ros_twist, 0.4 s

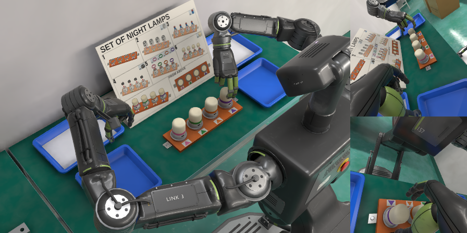R 403 -111 101, 0 1 -100, -87 49 0, 71, tips 15 4 124, 24 90 126, 6 90 125, -10 40 59, -22 40 55. L 431 313 171, -2 -1 -100, -17 98 0, 40, tips 15 -9 124, 15 -84 125, 7 -43 74, -10 -40 66, -22 -39 59. Base. Camera -256 712 1106, 50 -44 -75, -66 -75 0

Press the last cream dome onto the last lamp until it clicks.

right_twist: {linear: {x: -0.007, y: -0.092, z: 0.186}, angular: {x: 0.00, y: 0.00, z: 0.00}}
right_gripper: {position: 0.073}
right_thumb: {thumb_x: 0.000, thumb_y: 0.000, thumb_z: 0.000}
right_index: {index_x: 0.000, index_y: -0.003, index_z: 0.001}
right_middle: {middle_x: 0.003, middle_y: -0.002, middle_z: 0.000}
right_ring: {ring_x: 0.000, ring_y: -0.002, ring_z: 0.002}
right_little: {little_x: -0.001, little_y: -0.001, little_z: 0.009}
left_twist: {linear: {x: 0.000, y: 0.000, z: 0.000}, angular: {x: 0.00, y: 0.00, z: 0.00}}
left_gripper: {position: 0.039}
left_thumb: {thumb_x: 0.000, thumb_y: 0.000, thumb_z: 0.000}
left_index: {index_x: 0.000, index_y: 0.000, index_z: 0.000}
left_middle: {middle_x: 0.000, middle_y: 0.000, middle_z: 0.000}
left_ring: {ring_x: 0.000, ring_y: 0.000, ring_z: 0.000}
left_little: {little_x: 0.000, little_y: 0.000, little_z: 0.000}
cmd_vel: {linear: {x: 0.000, y: 0.000}, angular: {z: 0.000}}
